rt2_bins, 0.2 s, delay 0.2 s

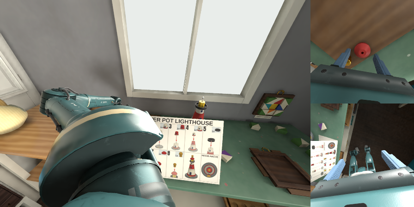R 403 -105 442, 0 0 -100, 0 -100 0, 110. L 71 693 50, 0 -1 -100, 11 -99 1, 69. Base. Head 65 31. Camera 67 82 583, 36 78 -52, 91 -42 0

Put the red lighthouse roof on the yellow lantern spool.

0 128 128 128 128 128 128 0 128 128 122 128 128 128 96 128 128 128 128 128
